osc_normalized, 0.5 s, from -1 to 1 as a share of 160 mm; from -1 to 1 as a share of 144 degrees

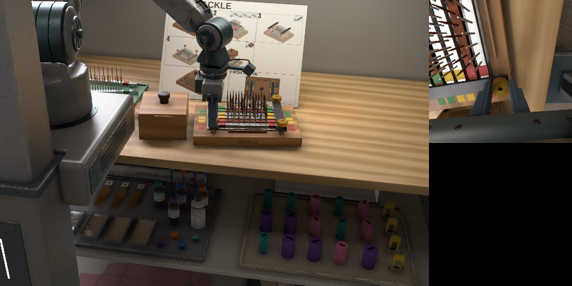R 365 -272 69, 0 0 -100, -100 -8 0, 26. Base. Camera -883 -466 716, 86 13 -49, 16 -99 2

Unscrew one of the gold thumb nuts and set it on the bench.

[0.001, 0.000, 0.005, 0.000, 0.001, 0.258, 1.00, 0.000, 0.000, 0.000]
